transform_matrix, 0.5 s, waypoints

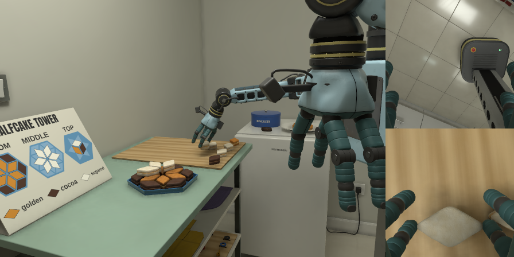R 388 -648 74, 40 -27 -87, -56 -83 0, 69, tips 19 -43 131, 19 42 131, -19 45 131, -19 -45 131. L 360 336 271, 0 0 -100, 0 -100 0, 112, tips 19 66 131, 19 -66 131, -19 -66 131, -19 66 131. Base. Camera 569 688 419, -10 -97 -21, -99 11 -4
right matrix: 0.727 -0.557 0.402 0.388 -0.487 -0.831 -0.271 -0.648 0.484 0.001 -0.875 0.074; gripper: 0.069; thumb: 0.019 -0.043 0.131; index: 0.019 0.042 0.131; middle: -0.019 0.045 0.131; ring: -0.019 -0.045 0.131
left matrix: 1.000 0.001 -0.002 0.360 0.001 -1.000 0.001 0.336 -0.002 -0.001 -1.000 0.271; gripper: 0.112; thumb: 0.019 0.066 0.131; index: 0.019 -0.066 0.131; middle: -0.019 -0.066 0.131; ring: -0.019 0.066 0.131
base: 0.000 0.000 0.000

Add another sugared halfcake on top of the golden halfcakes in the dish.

right matrix: 0.732 -0.549 0.404 0.422 -0.481 -0.836 -0.266 -0.600 0.484 0.001 -0.875 0.105; index: 0.019 0.043 0.131; middle: -0.019 0.040 0.131; ring: -0.019 -0.040 0.131
